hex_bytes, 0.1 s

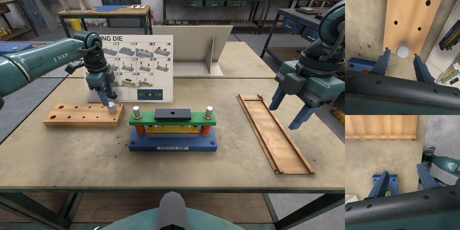R 285 272 291, 0 100 -1, 22 -1 -97, 62. L -254 371 496, 1 100 0, 0 0 100, 52. Base. Head 0 43. Camera 479, 0 68 73, 100 0 0

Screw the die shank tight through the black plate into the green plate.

8778547ED8008008006FE80080080080080080085D800800800800800
